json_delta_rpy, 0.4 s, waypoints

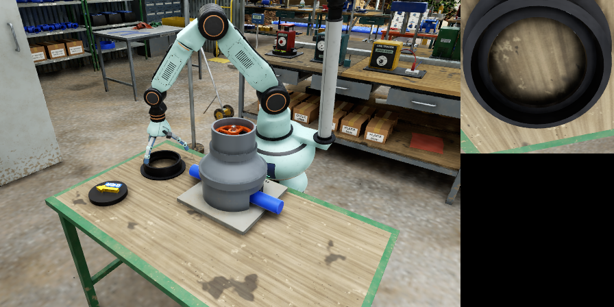R 292 -329 78, 0 0 -100, 70 -72 1, 142, tips 0 -106 130, 90 52 132, -91 53 132. Base. Camera 1051 607 732, -70 -52 -49, -61 80 1

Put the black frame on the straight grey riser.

{"arm": {"position": {"x": 0.0, "y": 0.0, "z": -25.0}, "thumb": {"thumb_x": 0.0, "thumb_y": 13.0, "thumb_z": 10.0}, "index": {"index_x": -11.0, "index_y": -6.0, "index_z": 8.0}, "middle": {"middle_x": 11.0, "middle_y": -7.0, "middle_z": 8.0}}, "base": {"forward": -0.4, "left": 0.2, "turn_left": 0.0}}
